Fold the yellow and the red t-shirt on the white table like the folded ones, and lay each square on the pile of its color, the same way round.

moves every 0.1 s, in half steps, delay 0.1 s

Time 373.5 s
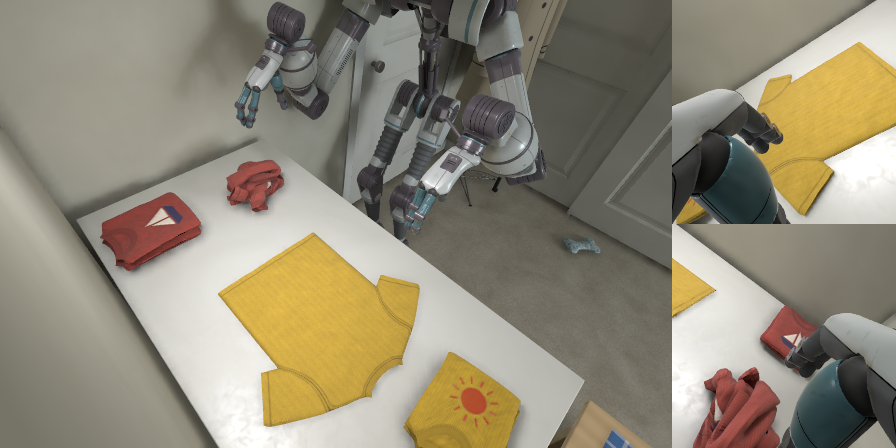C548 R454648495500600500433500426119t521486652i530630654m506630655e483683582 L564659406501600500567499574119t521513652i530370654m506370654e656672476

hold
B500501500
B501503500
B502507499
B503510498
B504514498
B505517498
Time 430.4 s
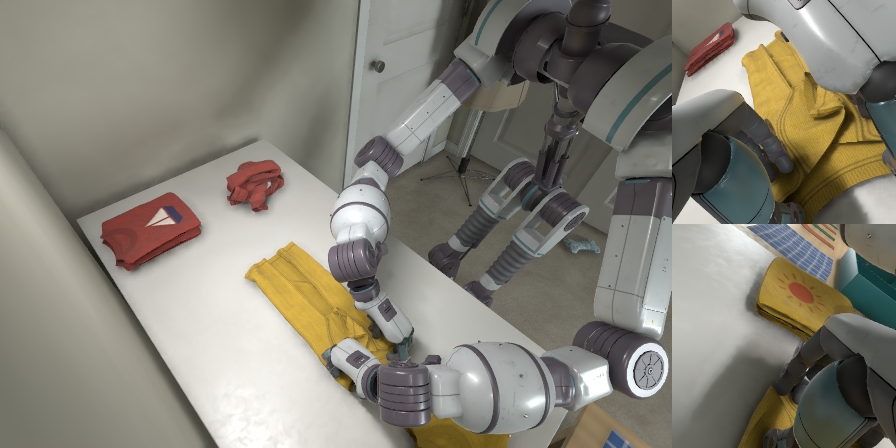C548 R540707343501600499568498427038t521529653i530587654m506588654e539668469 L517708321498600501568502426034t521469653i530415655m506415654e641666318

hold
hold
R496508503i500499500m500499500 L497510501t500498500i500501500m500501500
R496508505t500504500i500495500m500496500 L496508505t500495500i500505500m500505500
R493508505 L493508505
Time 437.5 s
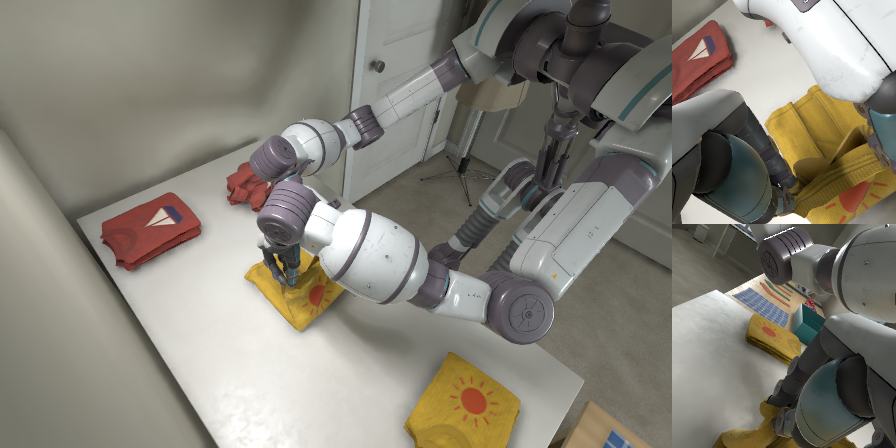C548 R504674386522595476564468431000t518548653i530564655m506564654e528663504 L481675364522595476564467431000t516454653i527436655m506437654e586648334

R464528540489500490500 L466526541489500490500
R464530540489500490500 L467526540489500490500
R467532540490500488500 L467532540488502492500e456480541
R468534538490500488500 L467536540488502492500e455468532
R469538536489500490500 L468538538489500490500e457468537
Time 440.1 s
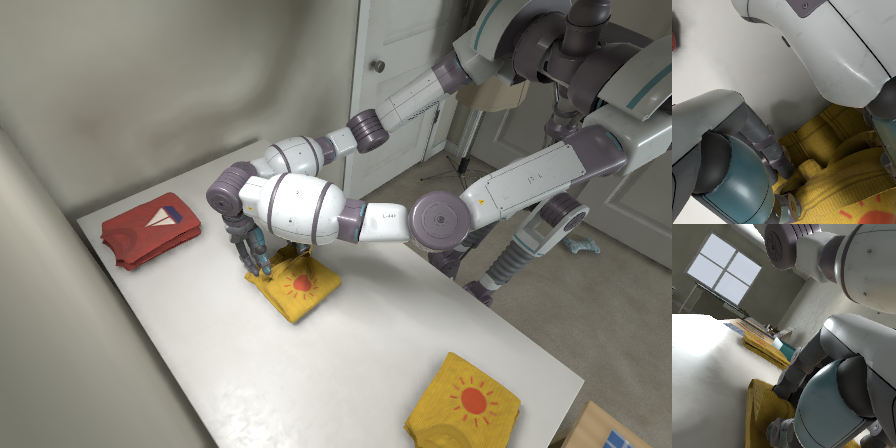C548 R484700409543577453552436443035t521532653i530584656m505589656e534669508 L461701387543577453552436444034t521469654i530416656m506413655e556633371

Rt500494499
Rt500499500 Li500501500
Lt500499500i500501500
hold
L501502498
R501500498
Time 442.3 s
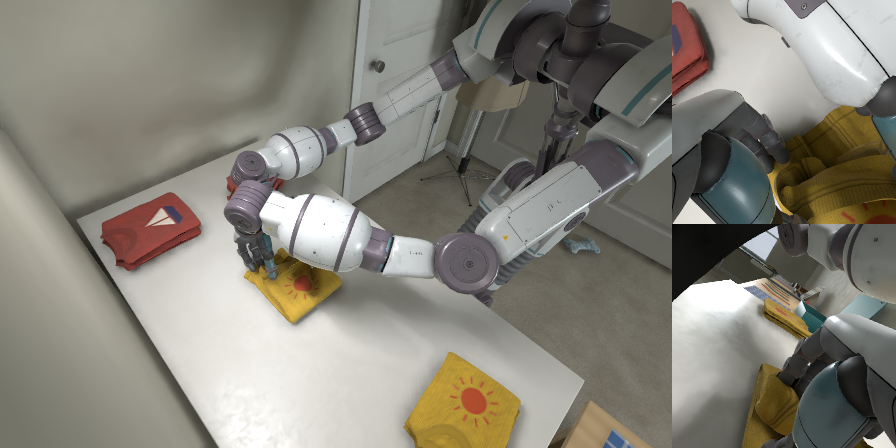C548 R485699408528591470562459433060t521517653i530598655m505598654e531665514 L461700386527591469562459433060t521482654i530402655m506402654e569644355

R505490494520500519500 L505492494522500520500
R507494495520500519500 L506494492522500520500
R504494495520500519500 L505494494522498520500
R504492495520500519500 L506494492520498519500
R504494495517500515500 L505496494517500515500e536522482
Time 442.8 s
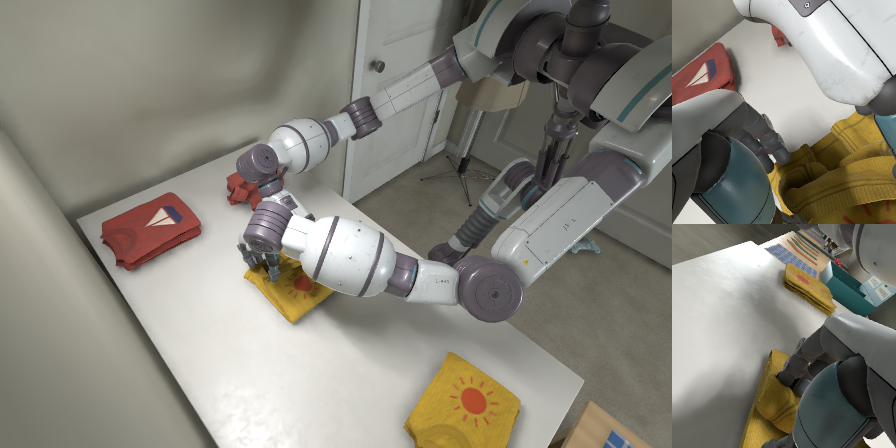C548 R485697407508599491567487427060t521517653i530598655m505598654e527661515 L462698385508599490567487427060t521482654i530402655m506402654e581653347

R504496495511500510500 L504498495513500511500e522512486
R501498498506500505500
R500500500 L500502500502500501500
hold
hold
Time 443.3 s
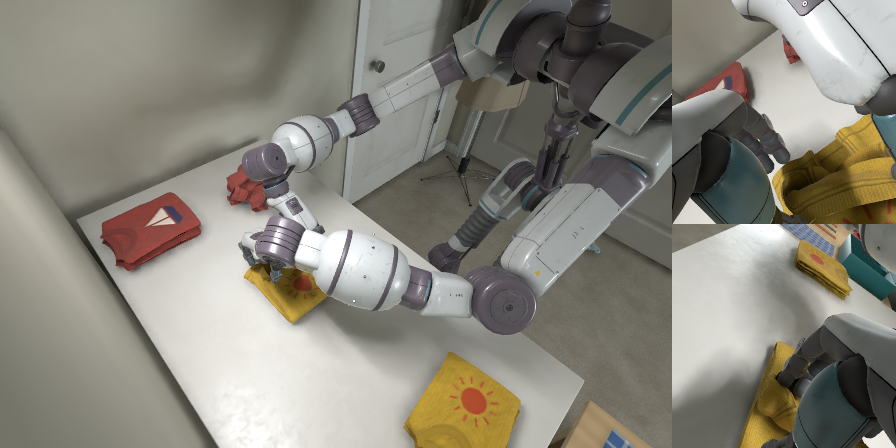C548 R486696407500600500568501426060t521517653i530598655m505598654e525658514 L463697385500600500568500427060t521482654i530402655m506402654e586657344

hold
hold
R503498495502500501500t500497500i500503500m500504500 L504498497502500501500t500503500i500497500m500497500
R507498490503500504500t500494500i500507500m500507500 L508498497505500504500t500507500i500493500m500493500
R512496481505500507500t500491500i500509500m500509500 L515498492508500506500t500510500i500490500m500490500
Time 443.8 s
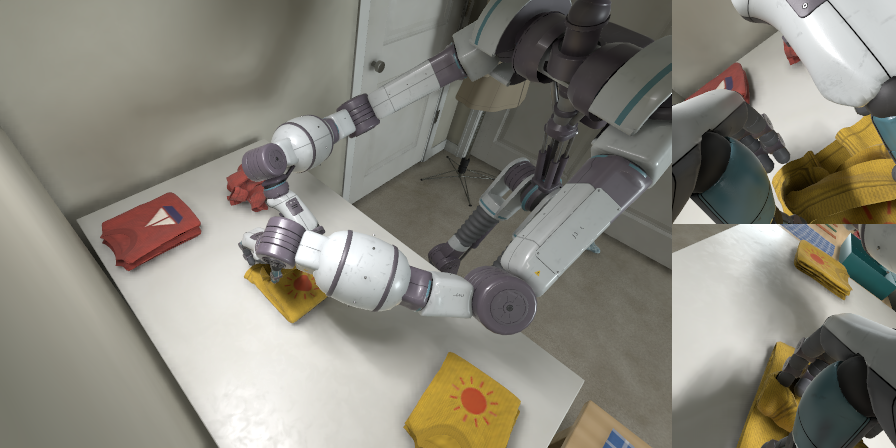C548 R486696406499600501568501426064t521516653i530600655m505600654e525658514 L463697385499600501568501427063t521483654i530400655m506400654e587657344

R517496475509500509500 L519496489509500509500i500493500
R516494472513500511500 L520494487511500510500
R514498476513500511500 L521500488513500511500m500499500
R511500478513500511500 L519502489513500511500
R510502480513500511500 L516502490513500511500
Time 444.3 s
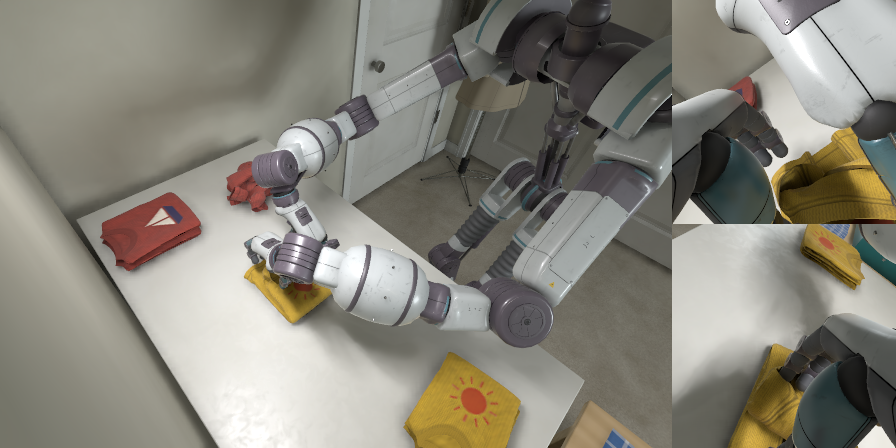C548 R489695400490599511567514427079t521508653i530607655m505608654e523657509 L468696383490599510567514427080t521492654i530392655m506392654e596662340

R506502483512500512500 L514502489513500511500
R505506485512498512500 L515506492513500511500
R504510487511500510500 L512508493513500511500
R503514490511500510500 L512512495511500510500
R496518498509500509500 L508518497509500509500
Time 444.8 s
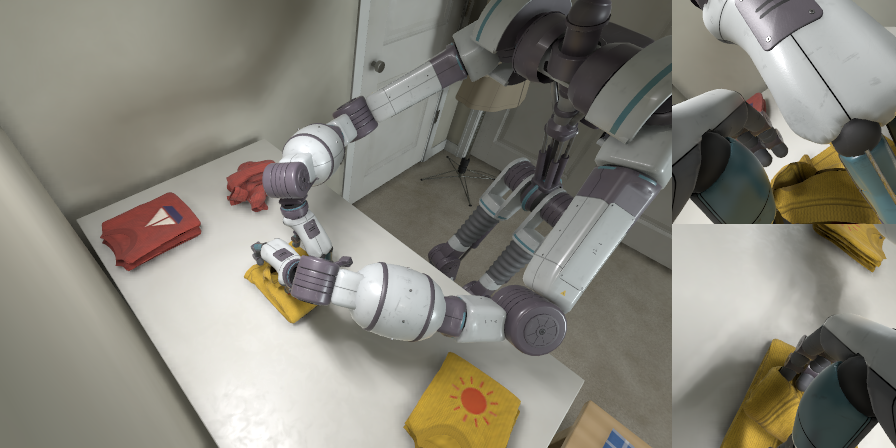C548 R491697396480596521565529429079t521508653i530607655m505608654e522655503 L471697381481596521565529430080t521492654i530392655m506392654e605668339

R491520505506500505500 L504520500507500508500
R489518508 L500520504
R491512509 L496516505
R491508509 L495510506
R494504508 L496504507
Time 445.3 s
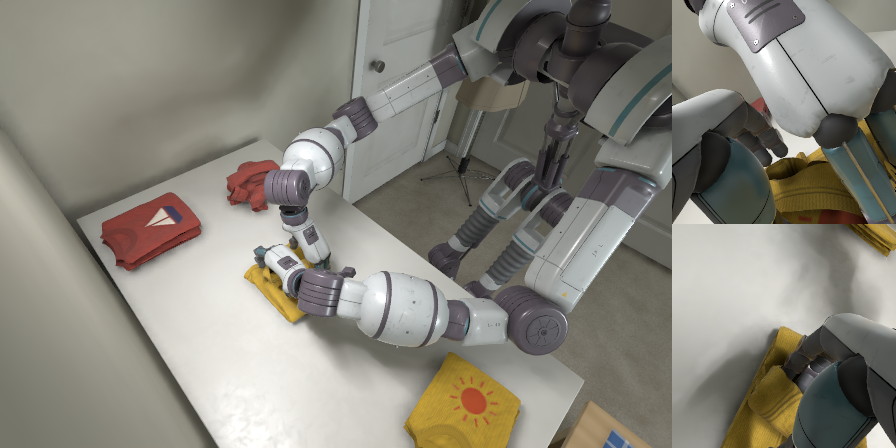C548 R488701398477594525564534431079t521508653i530608655m505608654e521655502 L471702381476594525564534431080t521493654i530392655m506392654e609672341

R491500509i499501500m501501500 L493500510
R488500512 L489500513t500500499
R482500518 L482500518
R480500523 L478500523t500496500i500503500m500502500
R476500526i500500499 L477500524t500495501i500504500m500503500
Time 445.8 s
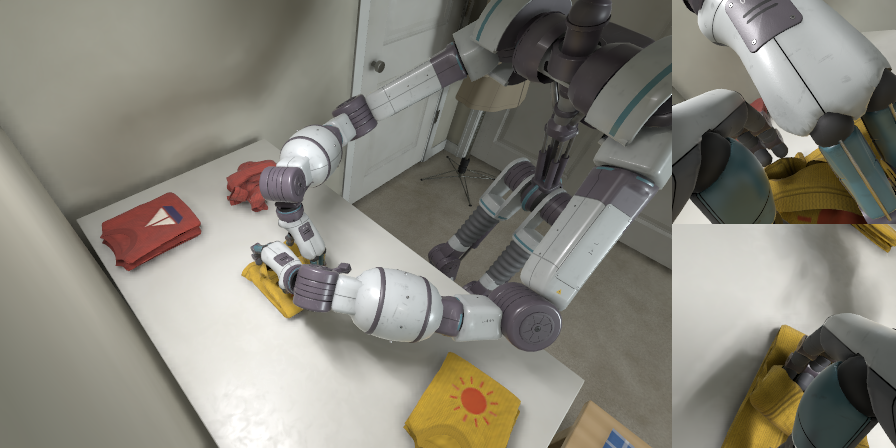C548 R485701401477594525564534431081t521508653i529609655m506609654e521654504 L468702385477594525564534431080t521493653i530392655m506392654e606672343

R476502526 L477500524i500503500
R476500526 L474500525t500498500m500502500
R478500527m499500500 L474500525
R477500529 L472500524t500501500
R477502529i501500501 L472498526i500501500m500501500
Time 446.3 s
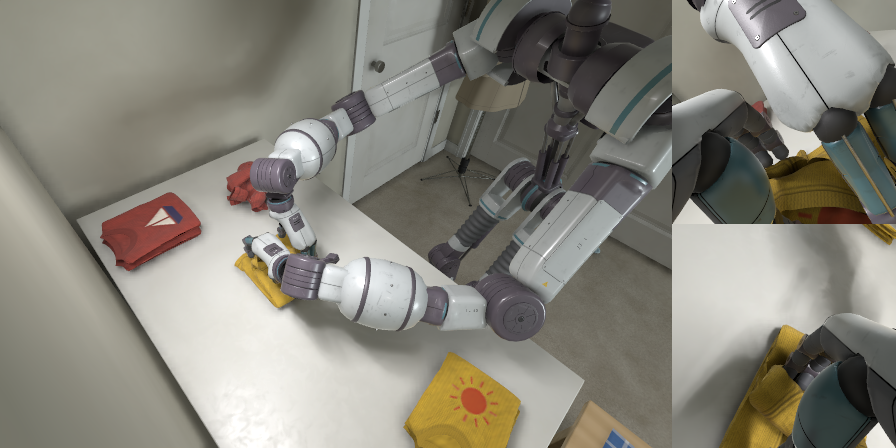C548 R479701408477594525564534431081t521508653i529609654m506609654e520653509 L462702392477594525564534431073t521488653i530395655m506395654e599671348

R474500530 L470500525
R476500531i501499501m500500501 L469500527
R476500531i500499500 L468500524
R475500532i500499500 L468498524
R475500532 L471500523
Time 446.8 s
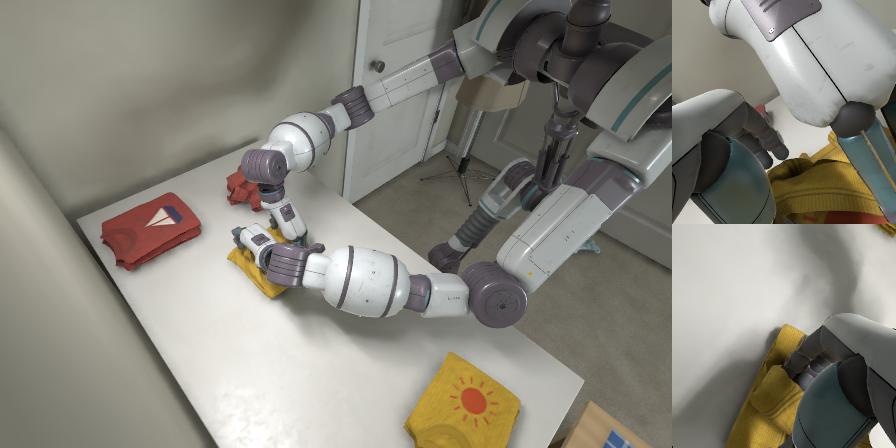C548 R472701417477594525564534431080t521508653i530608655m505609655e520651513 L453702399477594525564534431073t522490654i530396655m506396654e591669354

R479500530m501499500 L474500521t500502500i500497500m500497500
R484500523500500500500 L479498516498500499500t500503499i500496500m500496500
R488498519498500499500m501499499 L483496512496500498500t500503499
R492492516495500496500 L486492511495500496500t499502499
R493486514493500492500i499500500m500500499 L487486509493500492500t499501500
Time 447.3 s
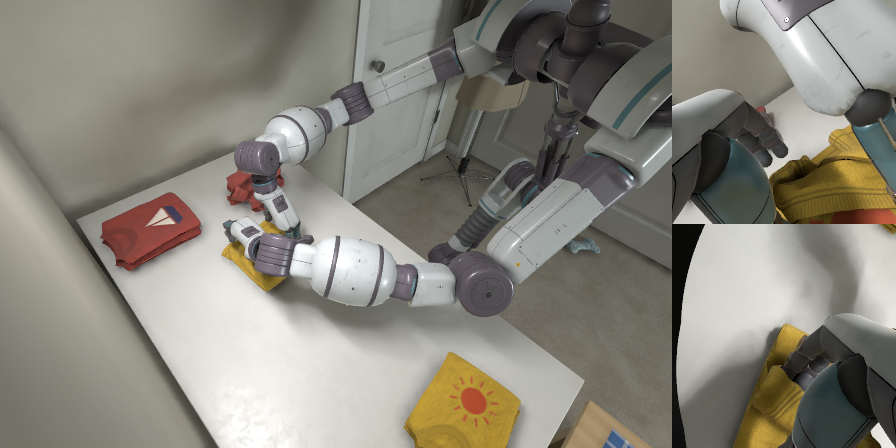C548 R468701423478595524564532430080t521508653i530608655m506608655e520650518 L447701403478595524564532430080t522493653i530393655m506392654e585665359

R493480510491500491500 L488480507490500493500
R496478507490500493500m499501500 L490478506490500493500t500499501
R497478505494500495500 L496480505492500494500
R498480504495500496500i501500500 L496480503495500496500t500499500
R499486502497500496500 L498488499497500496500
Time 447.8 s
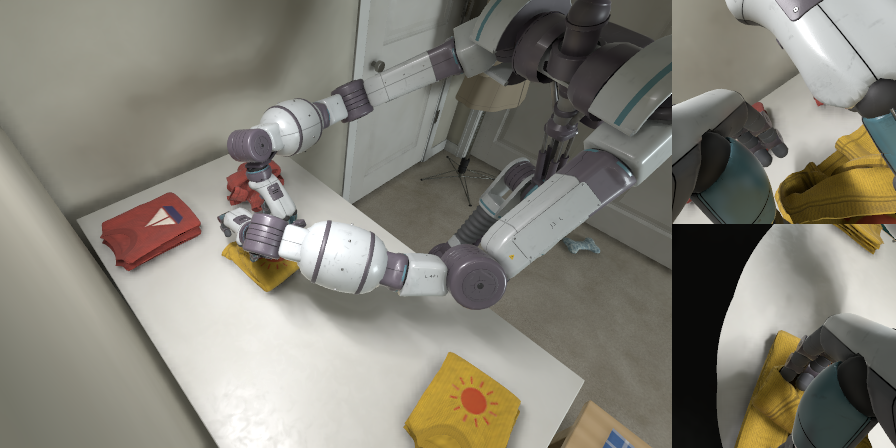C548 R467695425484597517566523428080t521508653i529608655m506608654e520649521 L445696404484597516566523428080t521492654i530392655m506392654e579659359

R500494500 L500496500
R500498500498500499500
L500498500
L500498500
hold
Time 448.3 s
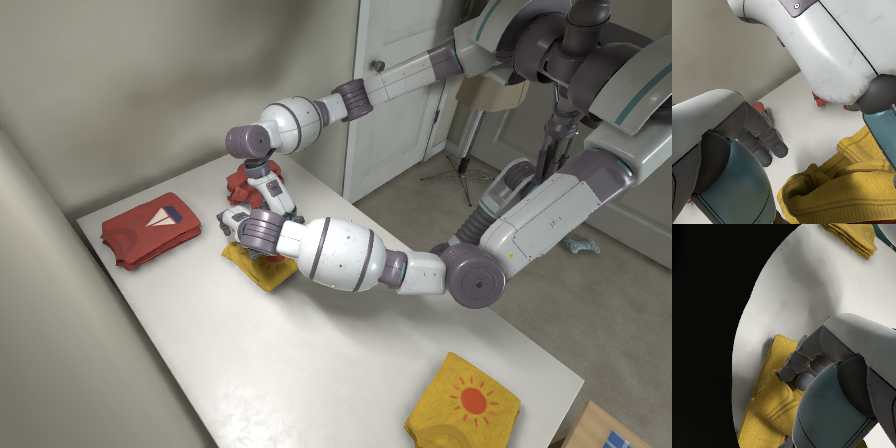C548 R467694426486598515566521428080t521508653i530608655m505608654e520649521 L445695404485598516566521428080t521492653i530392655m506392654e577658359

hold
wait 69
R501490498499504497500m500499500 L502494496498502499500t500499500m500501500
R503480499497508496500t500504500i500496500m500495500 L505486494t500495500i500504500m500505500
R503472499495512497500t500508500i500493500m500492500 L507478490497502496500t500492500i500507500m500508500
R505472498494514495500t500510500i500490500m500490500 L508478488497504496500t500490500i500510500m500510500
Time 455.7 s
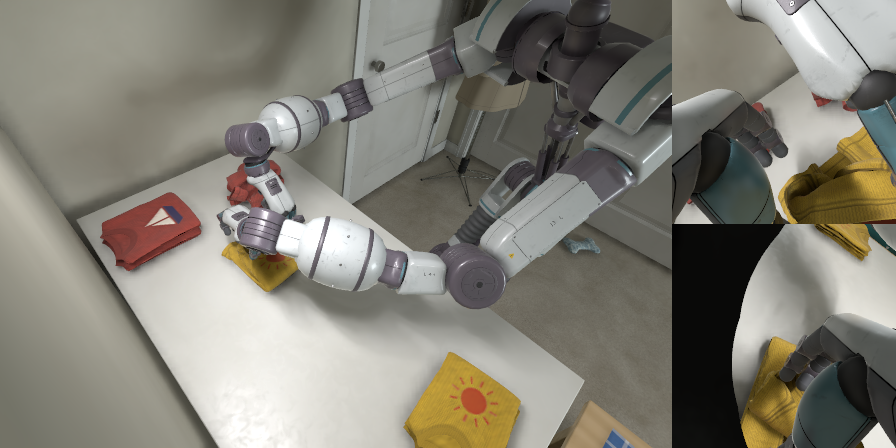C548 R467692425487598515564519426078t521508653i530607655m506607654e519649522 L445694404486598515566521427077t521491653i530393655m506393654e577657358

R504472497494514495500t500511500i500489500m500490500 L507476490496504498500t500489500i500510500m500510500
R503478499495512496500t500510500i500489500m500489500e498494513 L506484492t500490500i500511500m500511500
R503488499t500509500i500495500m500495500 L503492495499502497500t500492500i500505500m500505500
R500496500500502500500t500502500i500495500m500495500 Lt500498500i500505500m500504500
Rt500502500m500497500 Lt500498500
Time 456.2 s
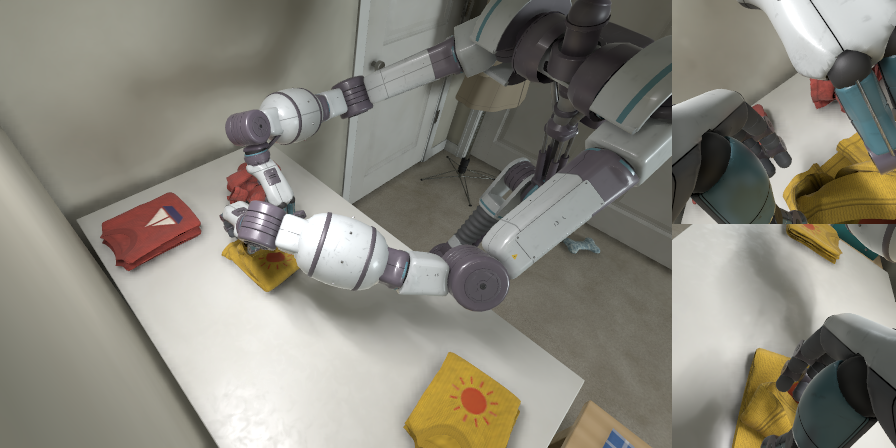C548 R468686425492599511557514419048t521524653i530592655m506592654e520648525 L447689401488598513564518425047t521476653i530408655m506409654e577655355

Rm500499500 Li500503500
Rt500501500m500499500 Lt499500500i500501500
R500498500500502500500i500499500m500501500 L501500498t500499500
R502500501498504499500t500507499i500495499m500498500
R504500500498506499500t500502500i500499500m500499500 L502500496
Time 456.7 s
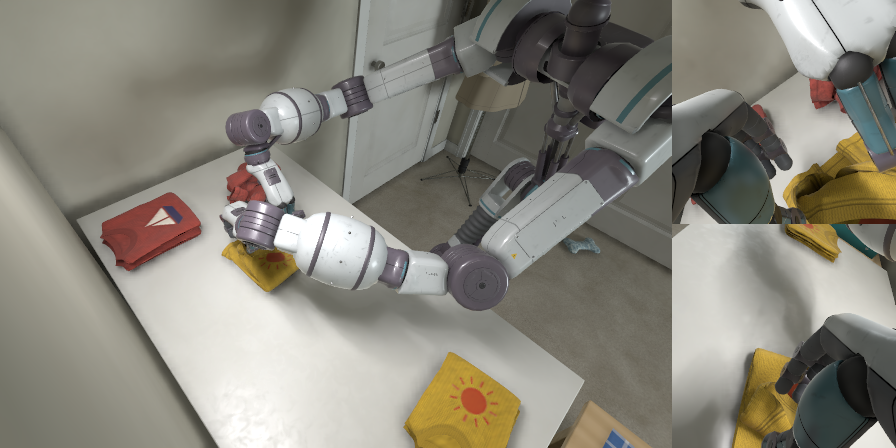C548 R468685425492599512556514418043t521526653i530588655m506589654e520648525 L447689401489598513564517425043t521474653i530411655m506410654e576655356

R506498501497510501500t500501500i500501500 L503498495
R508496502497514501500 L506498492
R512498504496518500500 L506500492500502500500
R513498502494520499500 L507500490
R514498503494524499500 L508498488500502500500
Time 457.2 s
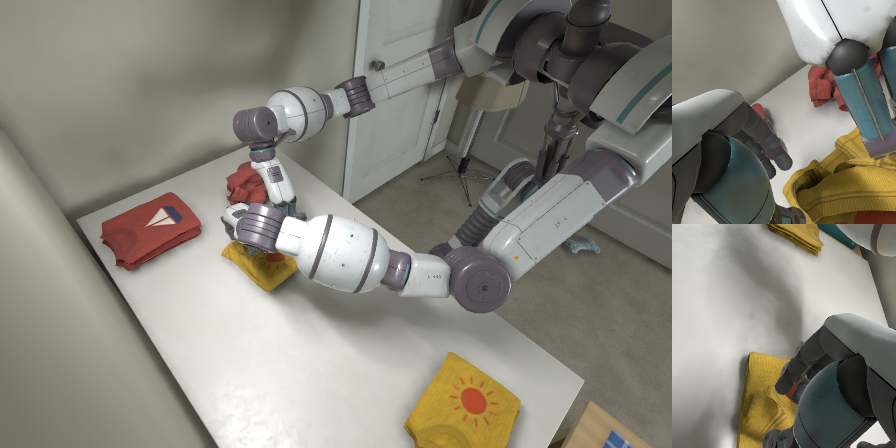C548 R471685425493599510545511411040t521528653i530588655m506588654e522650529 L448689399489598513564517425042t521474653i530411655m506410654e577655354

R514496503494528499500 L509498487
R519498503494532499500 L509498487500502500500
R520498501491534500500 L512498486498502499500
R519498503491534500500 L512500484498502499500
R519498503491534500500 L512500486
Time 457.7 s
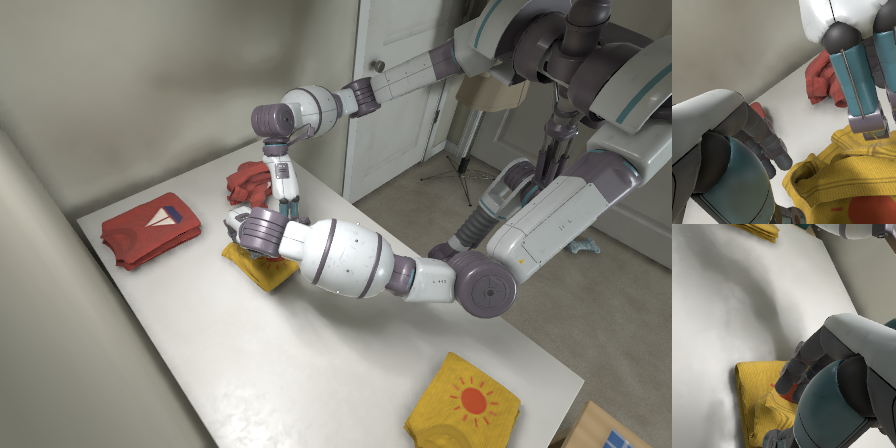C548 R475684425496600505521506402040t521528653i530588655m506588654e528655537 L451688396489599513563517424042t521474653i530411655m506410654e579655352

R518498500491536500500 L512500486500502500500
R518500500491536500500 L512500486
R517500497491534500500 L510498485499502497500
R517502497494534499500 L509498487499502497500e503494486
R515500496494536499500 L508498488500502500500e505496485
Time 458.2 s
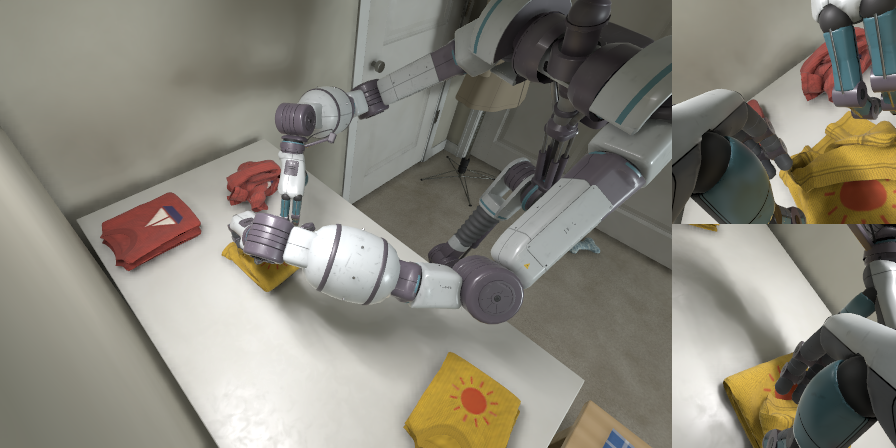C548 R480684425497600498485498401040t521528653i530588655m506588654e536660545 L454688392490599512561516423042t521474653i530411655m506410654e581656349

R514500494491536500500 L512502488500502500500
R514500494491534500500 L512500488500502500500
R514500494495534502500 L510500489500502500500
R513502491496534503500 L510500489498502499500
R512502488496536503500 L510500489498502499500
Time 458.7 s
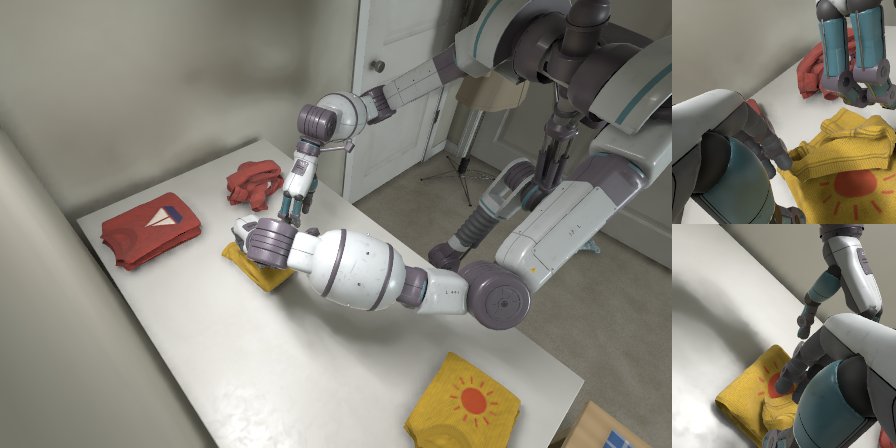C548 R484684423496600493453492412040t521528653i530588655m506588654e544666548 L457688389490599512560516421042t521474653i530411655m506410654e584656346

R511504487499536502500 L510500489501504498500
R511502487501536503500 L509500491
R512504488501536503500 L507498490500502500500
R513504486499536502500 L509500491
R512504486499536502500 L509500491498502499500
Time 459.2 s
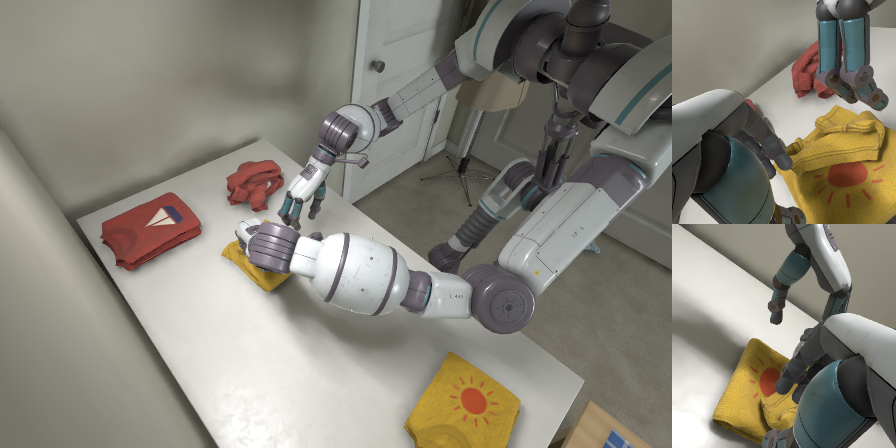C548 R486685420492599493426490433040t521528653i530588655m506588654e551675541 L459687386491599512558515420042t521474653i530411655m506410654e585656344

R512506486501536503500 L509500491
R512506486501536503500 L509500491
R512506486501536503500 L509502491500502500500
R510506485501536503500 L508500493500504500500
R510506485501536503500 L507500495
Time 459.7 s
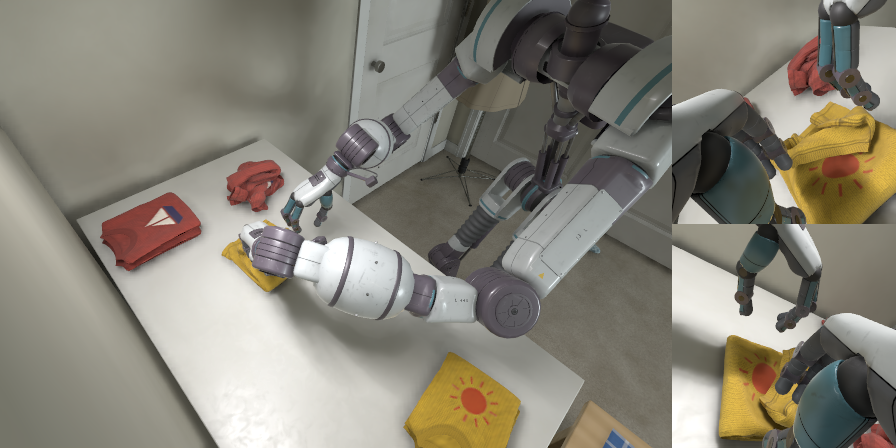C548 R489685417489599494410488459040t521528653i530588655m506588654e557684529 L462688384491599512557515419042t521474653i530411655m506410654e587656342

R510508485501536503500 L507502495500504500500
R509510487502536501500 L507504495
R507510486502536501500 L508508493498504499500
R505512485504534502500e509510442 L509512495498506499500
R503514484504534502500e506506443 L508514497501506498500
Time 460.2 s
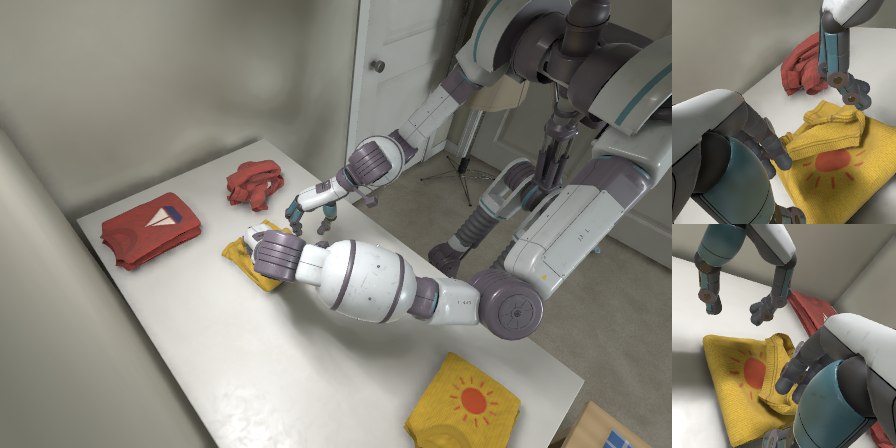C548 R491688413486599498401486495040t521528653i530588655m506588654e562690513 L464689382492599511554514417042t521474653i530411655m506410654e588656341

R502516483502536501500e509506440 L508514497501504498500
R502518483502534501500 L510516498500504500500
R502518483503530499500 L510516498500504500500
R501518485503526499500 L507514499500504500500
R497516487502524501500 L504510500
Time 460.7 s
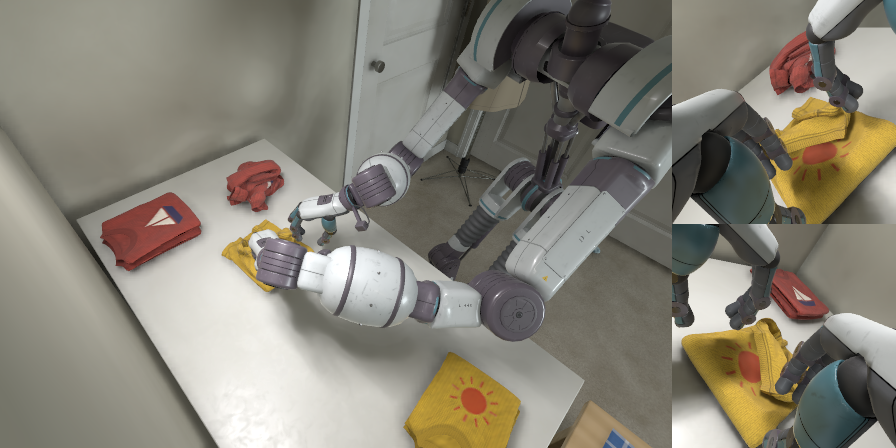C548 R491692409487599503404486526040t521528653i530588655m506588654e565692498 L466693382493599512550514415042t521474653i530411655m506410654e589657341

R496514489500520500500 L504510500500502500500
R499510493500516500500 L503508499
R499508493500512500500 L503504499500502500500
R500506496500508500500 L502504501
R499504497
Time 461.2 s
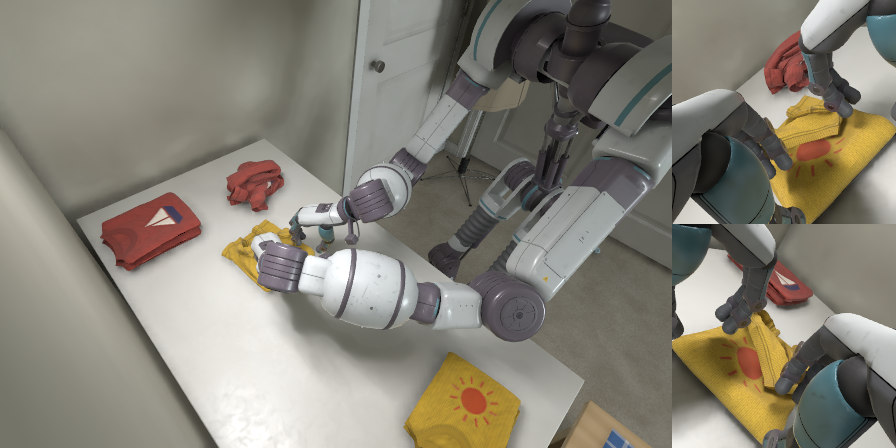C548 R491695407487599505410486540040t521528653i530588655m506588654e567692489 L467695381493599512548514414042t521474653i530411655m506410654e590658341

R500502500502502501500
hold
R500500500500500500500
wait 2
R497504501 L500504500
R497510501 L499510502
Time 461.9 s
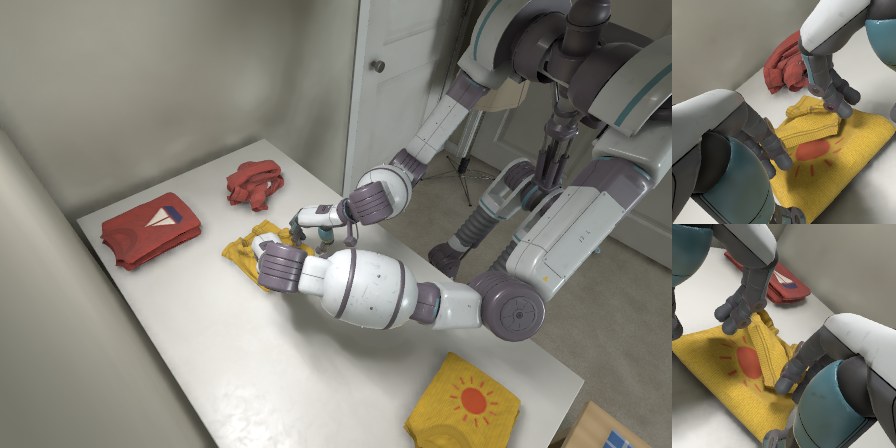C548 R491695407487599506410486542040t521528653i530588655m506588654e567692488 L467695382493599512548514414042t521474653i530411655m506410654e590658341

R495516502 L500518504
R493520501e498502508 L499522506
R492524503e499502511 L499526506
R495524502 L499528506
R497522501 L500526504
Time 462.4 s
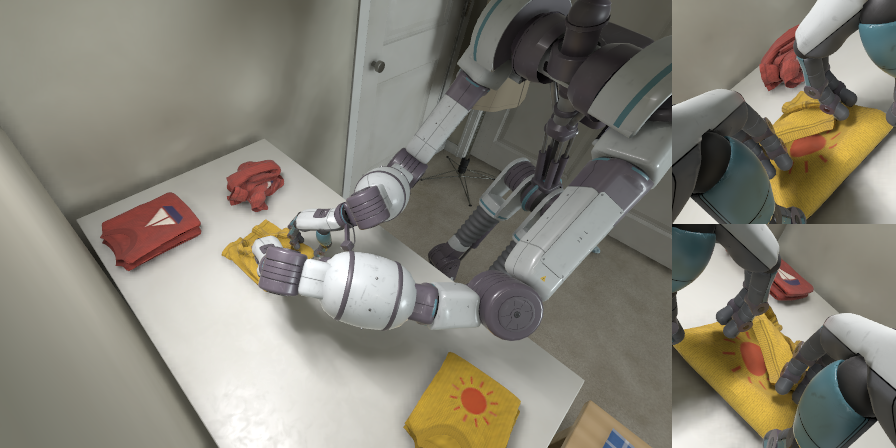C548 R489700407487599506410486542040t521528653i530588655m506588654e568692490 L467700383493599512548514414042t521474653i530411655m506410654e590660343

R498524499 L499526502
R500524500 L500526500
R500524500 L500524500
R500518500 L500520500
R500512500 L500514500
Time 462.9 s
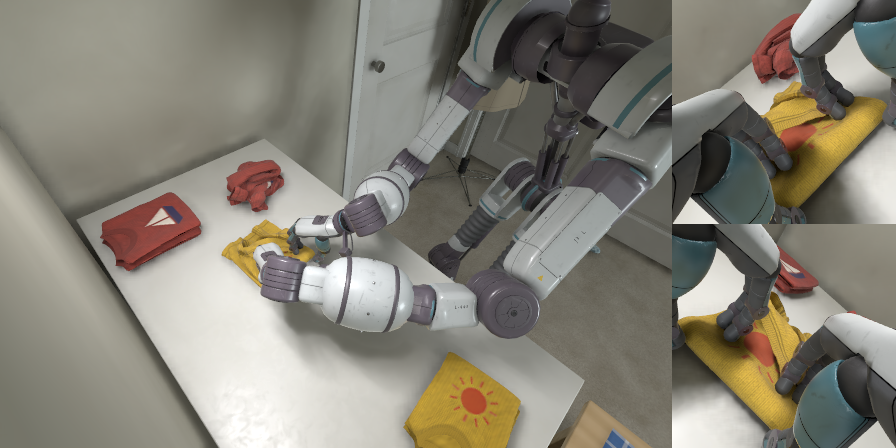C548 R489706407487599506410486542040t521528653i530588655m506588654e570693491 L467707383493599512548514414042t521474653i530411655m506410654e591662345

R500506500
L500504500i500499500
R500506500
Rt500499500
Rm500500501
Ri499500500
R497506501t500502500i500496500m500497500 L497504501t500497500i500504500m500504500
Rt500504501i500495500m500494500 L496504503t500495500i500506500m500505500
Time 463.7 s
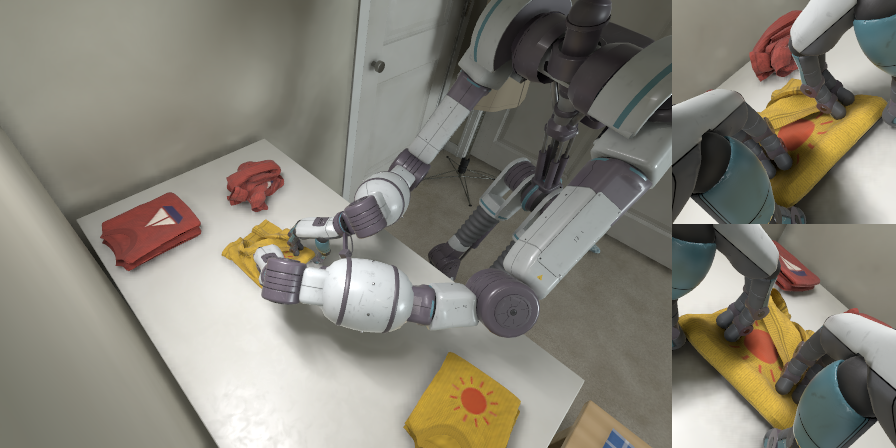C548 R489707407487599506410486542039t521529653i530588655m506588655e570694491 L467708383493599512548514414042t521473653i530411655m506411654e591662345

R495506502i500495500 L496504505i500506500m500505500
R494508504t500505500i500495500m500494500 L496504505t500495500i500506500m500505500
R493508505t500507500i500495500m500494500 L496504503t500496500i500506500m500505500
R494508504i500494500m500494500 L496504503t500496500i500506500m500505500
R494508504t500506500i500494500m500494500 L496504503t500496500i500507500m500505500
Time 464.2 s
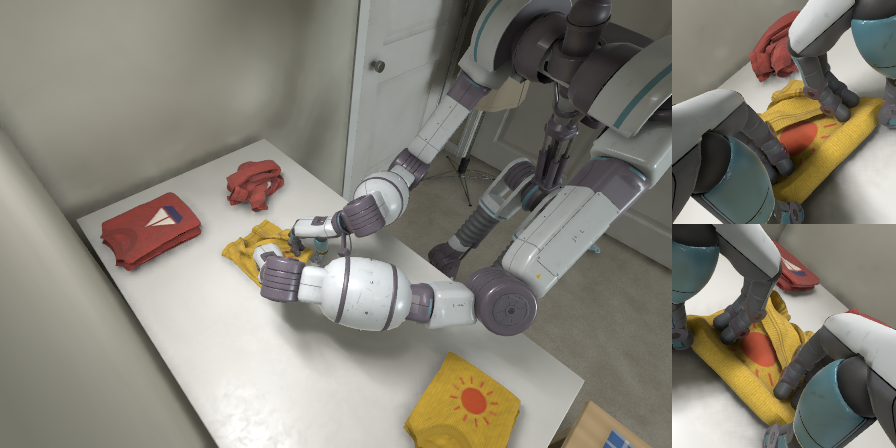C548 R488707408487599506410486542026t521534654i530581655m506580655e570694491 L467708384493599512548514414028t521467653i530419655m506418655e590662346

R495508502t500506500i500494500m500494500 L496504503t500496500i500507499m500505500
R495508502t500507499i500493499m500494499 L496506503t500495500i500508499m500505500
R496508503t500507499i500493499m500494499 L496506503t500495500i500507499m500505500
R496508503t500506499i500494499m500500499 L496506503t500495500i500506500m500505500
R496508503t499505500i500495500m500501500 L496506503t499495500i500506500m500505500
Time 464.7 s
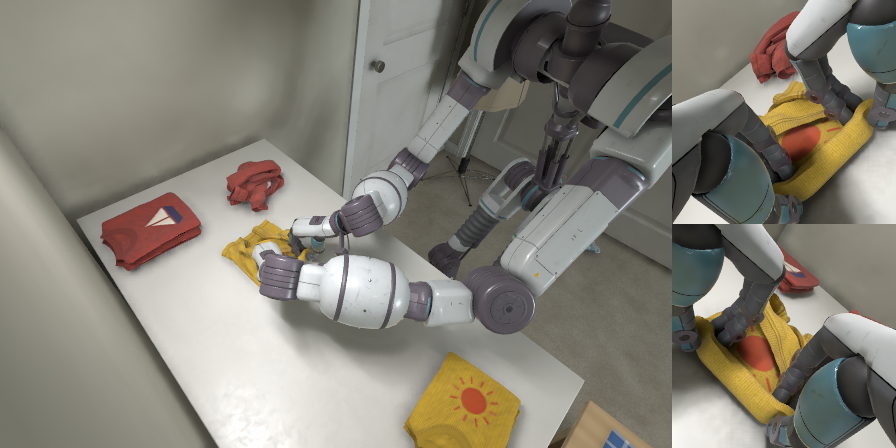C548 R487707409487599506410485542011t522541654i530573655m506574654e570693492 L466708386493599512548514414015t522461654i530427655m506425655e589662347

R496508503t499505500i500494500 Lt499494500i500507500m500506500
Rt499506500i500499500 Lt499494499i500508499m500506499
Rt500504499i500497499 Lt500493499i500505498m500506499
Rt500514496i499490497m500496499 Lt500497499i500503498m500506499
Rt501523492i499483494m500493498 Lt500493498i500508498m500502499
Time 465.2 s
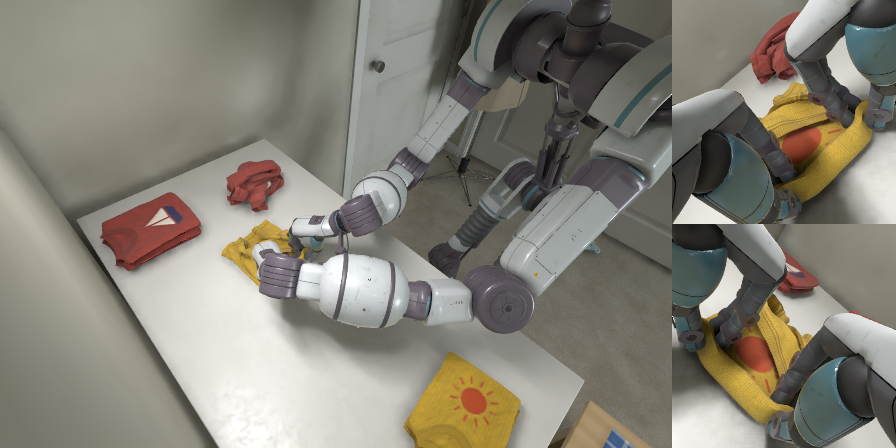C548 R486707409487599506410485542009t522544655i530571655m506575654e569693492 L466708386493599512548514414007t522458654i530432656m506430655e589662347

Rt502528489i499480492m501491497 Lt501483495i499514496m501505498
Ri499480492 Lt502474491i499520493m501507496
L499508497t502471489i499521491m501509495
Lm500509496
hold
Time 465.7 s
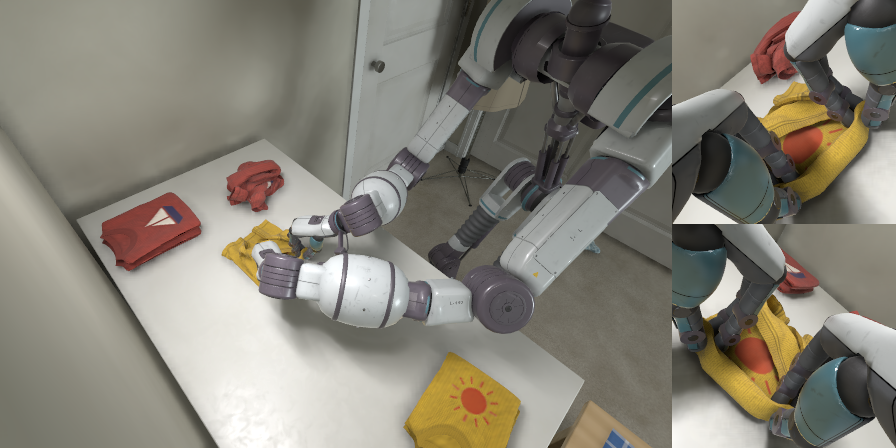C548 R486707409486599506410485542003t522547653i529570655m506571653e569693492 L465708386493599512548514414003t523456654i533435656m506432654e589662347

Rm500494498
Li494518492
Rt503526490
Rm500494497 Li496519492
hold
Li499521491
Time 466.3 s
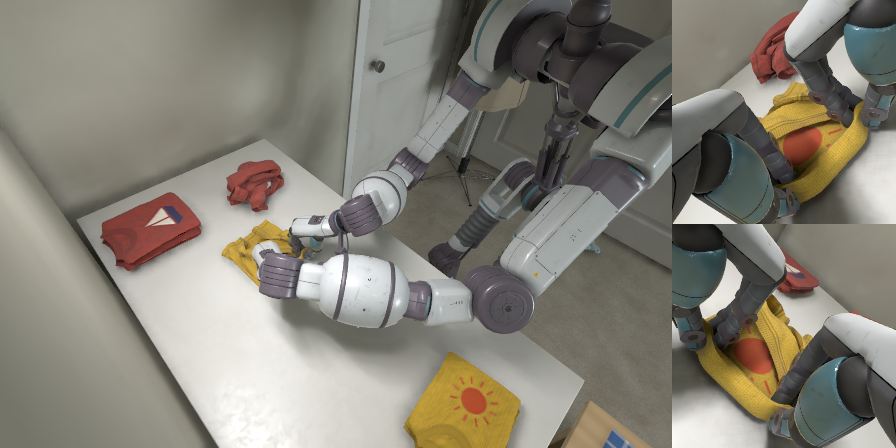C548 R486707409486599506410485541002t522547653i529570655m506570653e569693492 L466708386493599512548514414003t521456654i530434655m505432654e589662347

Rt503527489
Ri500479492 Li496519492
hold
Li499520491
Lt504471489
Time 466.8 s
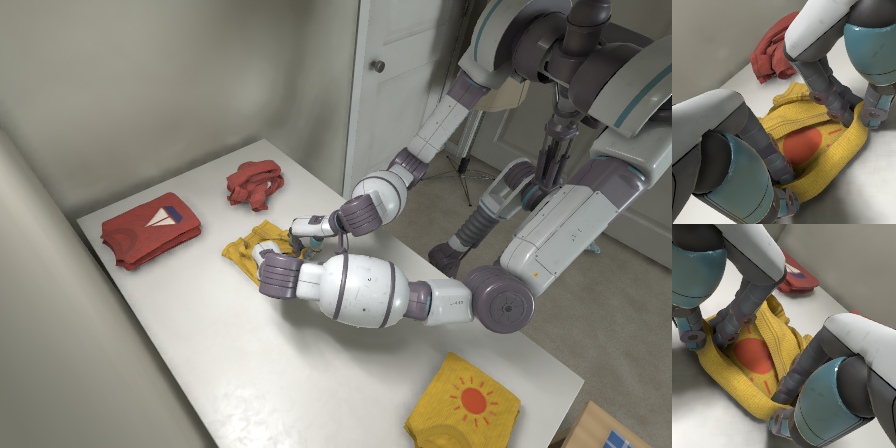C548 R486707409486599506410485541002t522547653i529570656m506570653e569693492 L466708386493599512548514414003t520456654i528434656m505432654e589662347

hold
Li491515493
hold
Li493517493
Li500520492
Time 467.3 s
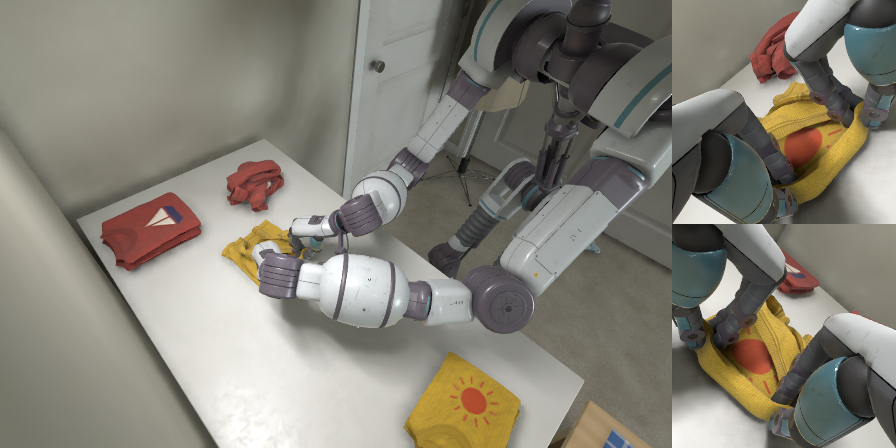C548 R486707409486599506410485541002t522547653i529570656m506570653e569693492 L466708386493599512548514414002t518456653i528435655m505432654e589662347

hold
Lm501508496
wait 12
R501504503 L496504498500500500500
R503500504503500499500 L495498497502500501500
R500490504504500502500e490496506 L494488499503500504500
R497478505505500504500 L494476499504498506500
